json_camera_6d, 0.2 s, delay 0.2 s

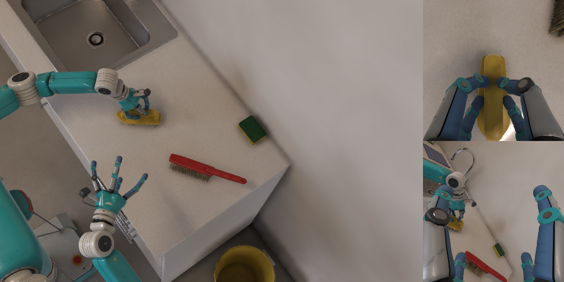R -256 83 1454, 20 -86 46, 97 24 4, 126, tips 0 -73 123, 72 0 123, 0 72 123, -72 0 123. L -245 -109 1863, 44 38 81, 59 56 -58, 28, tips 0 14 124, 15 0 124, 0 -27 124, -27 0 124. Camera 1775, 9 -39 -92
{"right": {"position": [-0.256, 0.083, 1.454], "rotation": [0.145, -0.443, -0.885, 0.970, 0.241, 0.038], "gripper": 0.126, "thumb": [0.000, -0.073, 0.123], "index": [0.072, 0.000, 0.123], "middle": [0.000, 0.072, 0.123], "ring": [-0.072, 0.000, 0.123]}, "left": {"position": [-0.245, -0.109, 1.863], "rotation": [0.675, -0.738, -0.015, 0.594, 0.555, -0.582], "gripper": 0.028, "thumb": [0.000, 0.014, 0.124], "index": [0.015, 0.000, 0.124], "middle": [0.000, -0.027, 0.124], "ring": [-0.027, 0.000, 0.124]}}

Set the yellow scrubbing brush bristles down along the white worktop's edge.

{"right": {"position": [-0.256, 0.083, 1.454], "rotation": [0.145, -0.443, -0.885, 0.970, 0.241, 0.038], "gripper": 0.126, "thumb": [0.000, -0.073, 0.123], "index": [0.072, 0.000, 0.123], "middle": [0.000, 0.072, 0.123], "ring": [-0.072, 0.000, 0.123]}, "left": {"position": [-0.245, -0.109, 1.863], "rotation": [0.675, -0.738, -0.014, 0.594, 0.555, -0.582], "gripper": 0.007, "thumb": [0.000, 0.006, 0.120], "index": [0.006, 0.000, 0.119], "middle": [0.000, -0.017, 0.120], "ring": [-0.017, 0.000, 0.120]}}
